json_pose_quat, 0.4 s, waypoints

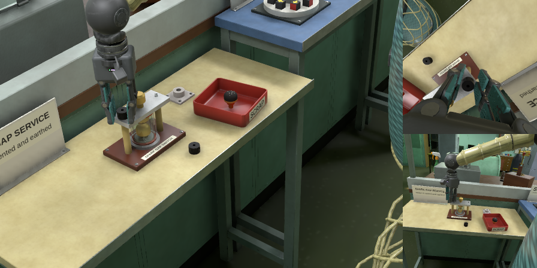R 726 172 135, 0 1 -100, 92 40 1, 30. Base. Camera 11 1174 918, 38 -72 -58, -90 -43 -6
{"arm": {"position": [0.726, 0.172, 0.135], "rotation": [0.001, -0.547, -0.837, -0.004], "gripper": 0.030}, "base": [0.000, 0.000, 0.000]}

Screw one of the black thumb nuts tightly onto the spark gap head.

{"arm": {"position": [0.718, 0.163, 0.135], "rotation": [-0.002, -0.150, -0.989, -0.005]}}
